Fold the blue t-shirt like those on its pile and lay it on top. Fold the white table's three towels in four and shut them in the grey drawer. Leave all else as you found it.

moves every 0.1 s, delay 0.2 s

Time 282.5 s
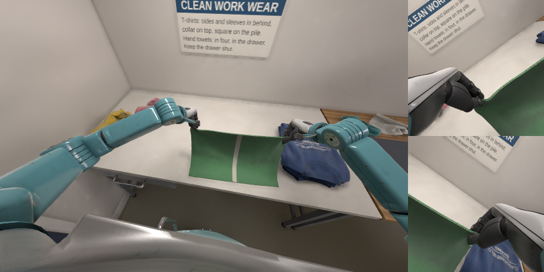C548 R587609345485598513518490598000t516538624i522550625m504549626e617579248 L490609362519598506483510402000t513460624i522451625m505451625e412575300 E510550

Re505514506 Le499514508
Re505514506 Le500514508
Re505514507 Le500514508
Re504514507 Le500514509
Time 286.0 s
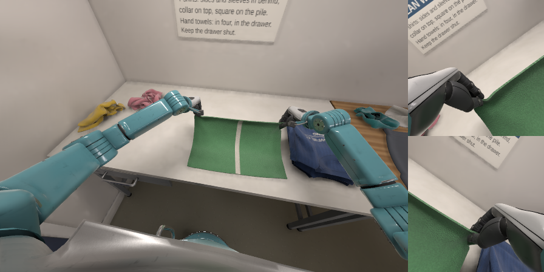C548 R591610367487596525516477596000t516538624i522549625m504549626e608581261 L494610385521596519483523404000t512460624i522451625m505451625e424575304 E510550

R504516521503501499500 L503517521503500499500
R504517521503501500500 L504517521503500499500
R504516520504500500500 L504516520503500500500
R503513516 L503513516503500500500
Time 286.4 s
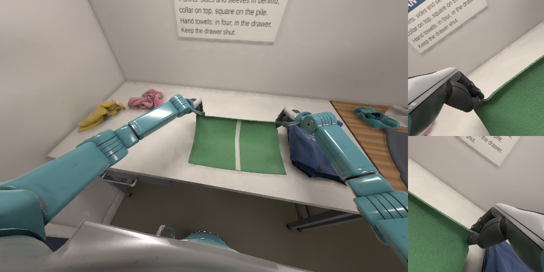C548 R593618377488595529517473595000t516538624i522549625m504548626e602581267 L495618395522595523483527405000t512460624i522451625m505451625e431576305 E510550

R502509512502500499500 L502509511
R502505506 L501505506
L500501502501499500500
hold
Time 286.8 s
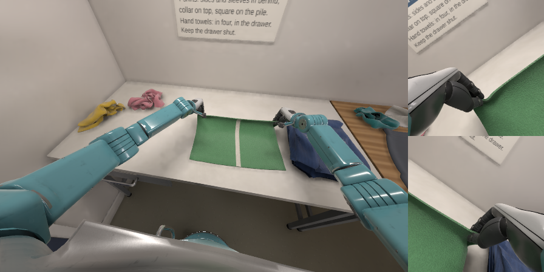C548 R594623384488594533516470594000t516538624i522549625m504548626e597579273 L497623401522594526483530406000t512460624i522451625m505451625e439575307 E510550

hold
R500500500
hold
R500499498 L500499498
R500496493501500500500 L499497493501500500500
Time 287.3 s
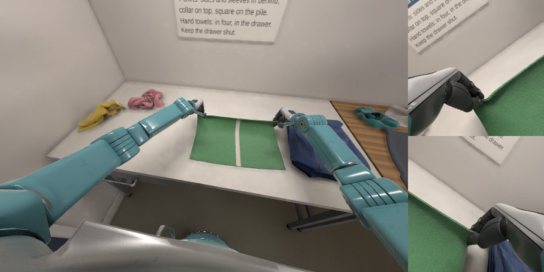C548 R594623384488594533516469594000t516538624i522549625m504548626e597579274 L497623401522594527483531406000t512460624i522451625m505451625e440575307 E510550

R499493487 L498494486e481507495
R498491482502499500500 L497492479502499499500e476509492
R498492480502499500500 L497492475
R498493479502499500500 L497492474502499500500
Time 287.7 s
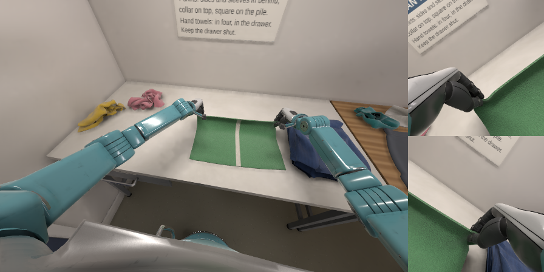C548 R594621381488593534516468593000t516538624i522549625m504548626e599581270 L496621398522593528483532407000t512460624i522451625m505451625e436577306 E510550

R498495478503499500500 L498495474503500500500
R499497477503499500500 L498497474503500499500
R499498477504499499500 L497498474503499499500
R498498477504499499500 L497499473504499500500
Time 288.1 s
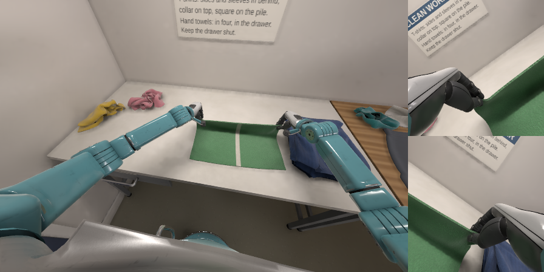C548 R593618371488592537515464592000t516538624i522549625m504548626e604585260 L495618386523592532485536408000t512460624i522451625m505451625e427582300 E510550

R498499478504499500500 L497500473504499500500
R498500478504499500500 L497500473504499499500
R498502477504499500500 L498501473504499499500e487510484
R499504477504499499500 L497503474504499500500
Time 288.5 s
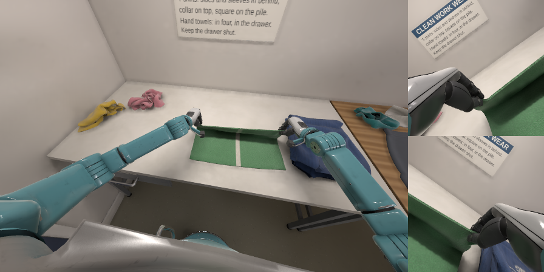C548 R593618362488590543513459590000t516538624i522549625m504548626e608588249 L494618375523590537487541410000t512460624i522451625m505451625e420587293 E510550

R499506478503499499500 L498506474503500500500
R499507478503499500500 L498508474503500499500
R498509478504499500500e502503475 L497509474504499499500
R498510479504499499500 L497510474504499500500
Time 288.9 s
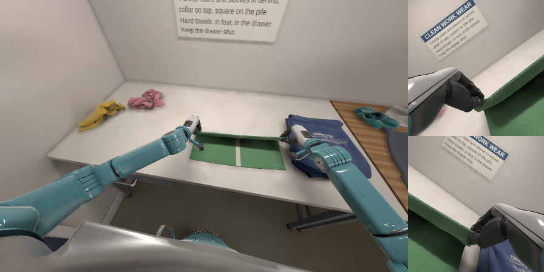C548 R592619352489587547512454588000t516538624i522549625m504548626e610591238 L493619364524587542488546412000t512460624i522451625m505451625e416591286 E510550

R498511479503499499500 L497511475503499500500
R497511480503499500500 L496511476503499500500
R497512480503499500500 L495512477503499500500e493506480
R497513480504499500500 L496513477504499500500e493505481
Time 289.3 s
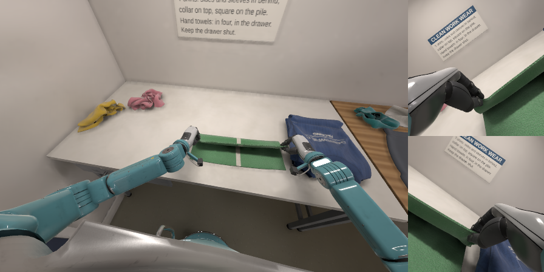C548 R592623344489585551510450586000t516538624i522549625m504548626e610593228 L492622354524585547489550414000t512460624i522451625m505451625e413596276 E510550

R497514481504500500500 L496514477504499500500e494506479
R497515481503500500500 L496515477503500500500
R497514483503499499500 L496514480503500499500
R498512487 L497512485
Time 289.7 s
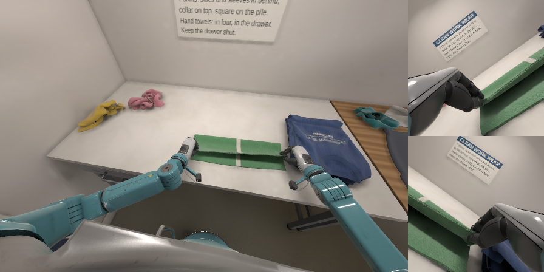C548 R590629335488582556510445583000t516538624i522549625m504548626e606595218 L490629343523582552490555417000t512460624i522451625m505451625e410599268 E510550

R499508492501500500500 L499508490501499500500
hold
hold
R500501500
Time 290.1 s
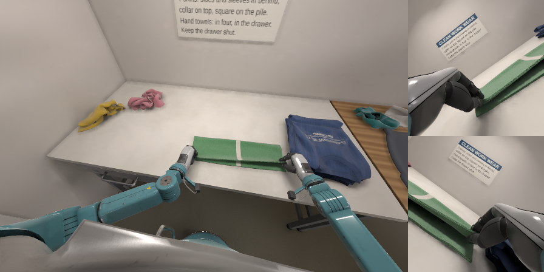C548 R589633330489581558509443582000t516538624i522549625m504548626e603597212 L490633338524581554491557418000t512460624i522451625m505451625e410601261 E510550

hold
Rt504536481 Lt507465481m500511493
Rt502526488i497484492m501495495 Lt506475488i497515492m500504496
Rt500504497i499504499m500510499 Lt503498498i499496499m499490500
Rt499488500i500517501m500522502 Lt502514501i500482501m499481501
Rt499485500i499519500m500519500 Lt502517501i499480501m499482501
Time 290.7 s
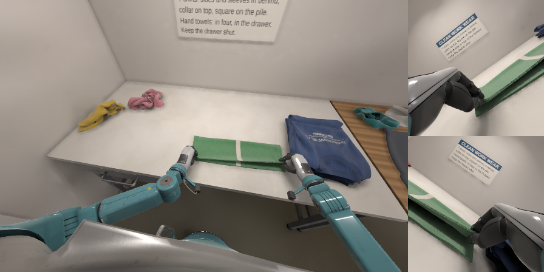C548 R589633330489581558509443582000t516538624i522549625m504548626e603597212 L490633338523581554491557418000t513460624i522451625m505450625e410601261 E510550

Rt500482501i498519499m500516500 Lt503519501i498481499m500487500
Rt500492501i499509500m500505499 Lt501508500i499492499m500495499
Ri500502500m500501500 Lt500502500i499499500m500499500
Rt500501500 Li500502500
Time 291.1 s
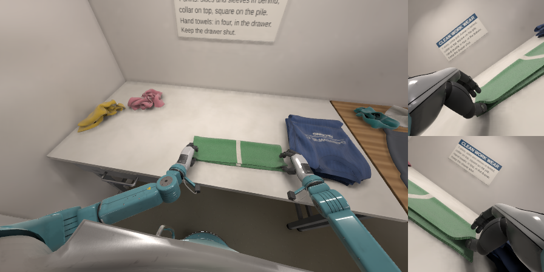C548 R589633330489581558509443582031t515524624i521570625m504570625e603597212 L489633338523581554491557418031t515476624i521430625m504430625e410601261 E510550

Ri500498500 Li500502500
Rt500501500m500499500
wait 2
R500497497 L499497498
R501493494 L497493495
R502488491 L496488492
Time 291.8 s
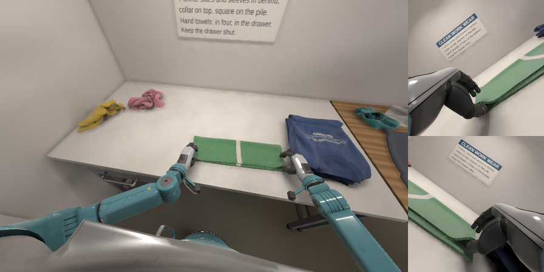C548 R589633330489581558509443582030t515524625i521569626m504569625e603597212 L490633338523581554491557418031t515476624i521431625m504430626e410601261 E510550

R502485490 L495485490
R502483490 L495483490
R501482491 L496482491
R502481492 L497482493e493495502
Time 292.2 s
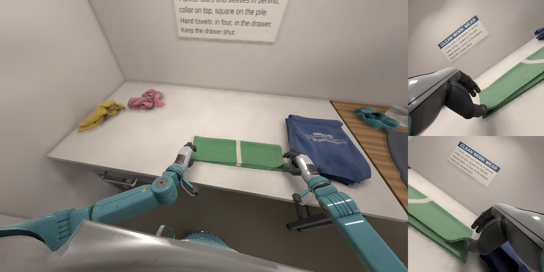C548 R590627326489581558509443582030t515524625i521569626m504569625e605595209 L488627334523581554491557418031t515476624i521431625m504430626e407600259 E510550

R501482493 L497482494e493495503
R501485494 L498484495e495497502
R500489496 L499489497
R501494498 L499494499
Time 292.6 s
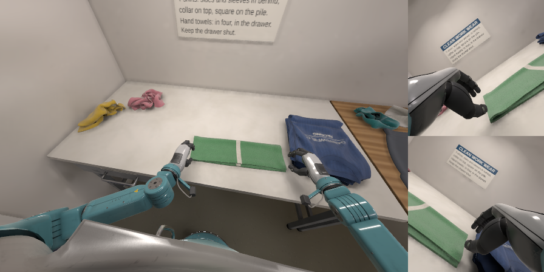C548 R591620323489581558509443582030t515524625i521569626m504569625e608591205 L486620331523581554491557418031t515476624i521431625m504430626e404598259 E510550

hold
hold
hold
R496499503499497499500t500495500i500505500m500505500 L499499501t500505500i500494500m500494500
R492499505498493498500t500489500i500511500m500511500 L497497503499500501500t500511500i500488500m500489500
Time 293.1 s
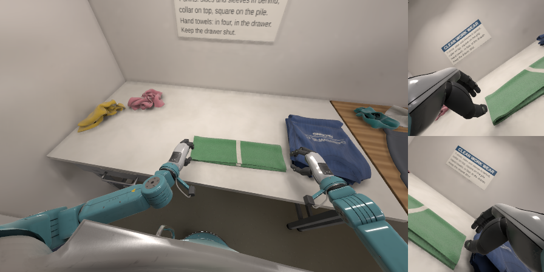C548 R591617322489581558509443582030t515524625i521569626m504569625e609590204 L486617330523581554491557418031t515476624i521431625m504430626e403597260 E510550

R488499508496490498500t500484500i500516500m500516500 L494495506498501502500t500516500i500484500m500484500
R485499510494488498500t500484500i500515500m500516500 L492494508497501502500t500516500i500485500m500485500
R484498510493487497500i500510500 L491493509497500502500
R484499510493486496500 L491493508496500502500
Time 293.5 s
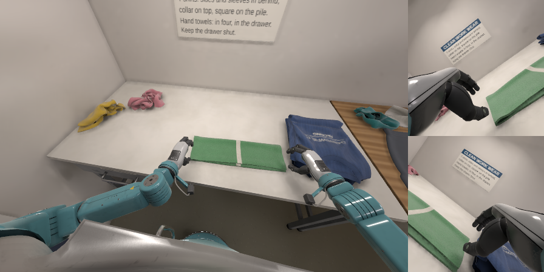C548 R588617324486583554500445584049t515515625i521579626m504579626e615586208 L485616331522582553490556418050t515485625i521420625m504420626e402596261 E510550

R485499509493486497500 L492494508496501502500
R485499509493486497500 L492494509497501502500
R484499509493486497500 L492494509497500502500
R484499510493486497500 L491494509497500502500
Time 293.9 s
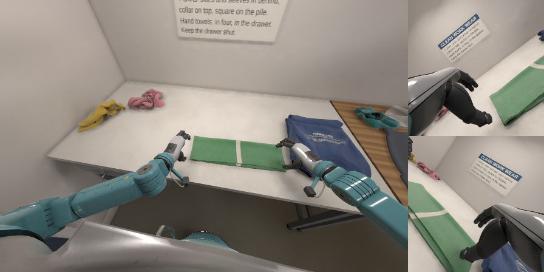C548 R581617328481588544483453587069t515505625i521589626m504589625e625575222 L481614334520585549488552415070t515496625i521411625m504411626e399593265 E510550

R484499510493486497500 L492494509497501502500
R483499509493486497500 L492494509497501502500
R483499509493486497500 L492495510496500502500
R483499509494486497500 L492495510496500502500
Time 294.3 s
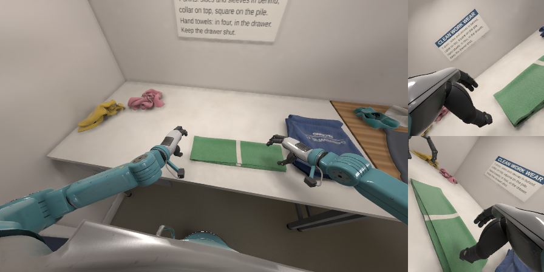C548 R574617331478593529461465585070t515504625i521589626m504589625e628567236 L477611338518588544486547413070t515496624i521411625m504411626e397590269 E510550

R482500509496486496500 L492495510497500502500
R482500508497486496500 L492495510497499502500
R482501508498485495500 L493495510496498502500
R483503508499485495500 L493495510496498502500
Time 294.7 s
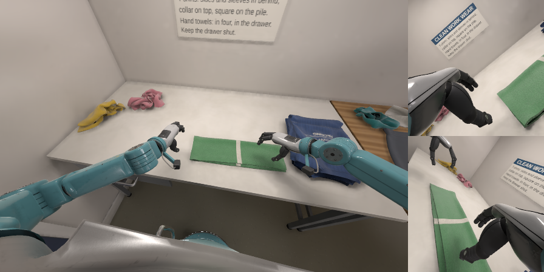C548 R566617335478596516443474578070t515504625i521589626m504589625e626566247 L474609342516591540484542411070t515496624i521411625m504411626e395586272 E510550

R483505508499485495500 L492495511496498502500e499492511
R483505508499486496500 L492495512496498502500e500492512
R482506508499486496500 L493496512496498502500e501493511
R482507508499485495500 L493496511496498502500
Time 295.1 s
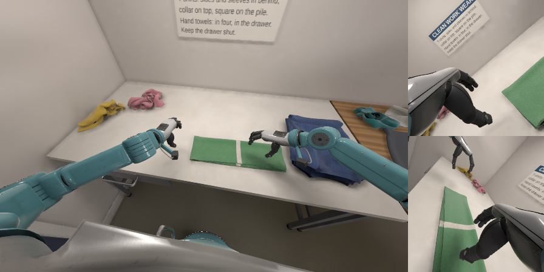C548 R559618338483598510425481563070t515504625i521589626m504589625e620568257 L470607346512593535486536408070t515496624i521411625m504411626e395583277 E510550

R483508507499485495500 L493496511496498502500
R483508507499485495500 L492496512496498503500
R483510507499486495500 L493496512496498502500
R482510507499486495500 L493496512496497502500
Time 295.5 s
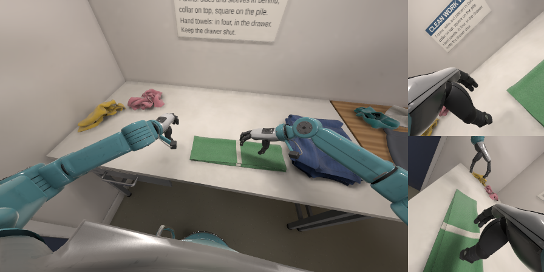C548 R552621341488599505412487546070t515504625i521589626m504589625e612570267 L467605351508595529488530405070t515496624i521411625m504411626e395580281 E510550

R482511507499485495500 L494496513497497502500
R483510507499486495500 L494496513497498502500
R486509505499489496500 L495497510497499502500
R490506504500492497500 L496497507498499501500
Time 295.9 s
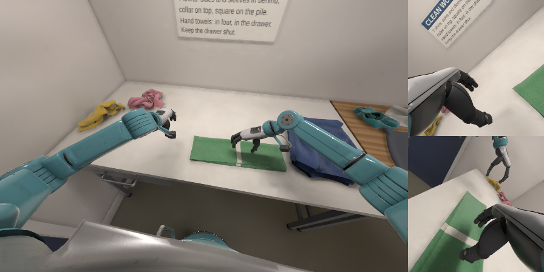C548 R545625343494600501404494526070t515504625i521589626m504589625e602570276 L464604356504597524490524404070t515496624i521411625m504411626e397579285 E510550

R495503502500495499500
hold
L500500500
hold
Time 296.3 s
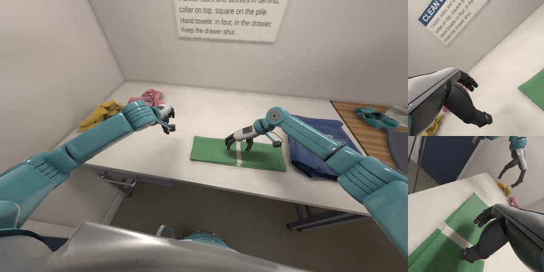C548 R540628345498600500401498513070t515504625i521589626m504589625e594570281 L462603359502598521491521403070t515496624i521411625m504411626e398577287 E510550

hold
R500508500
R500515500
R499516500
R499512500e497501501
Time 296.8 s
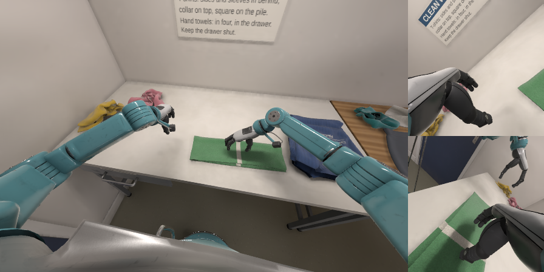C548 R540630345498600500401498513070t515504625i521589626m504589625e594571281 L462603359502598521491521403070t515496624i521411625m504411626e398577287 E510550

R500509500
R501508500
R500506499
R500505500
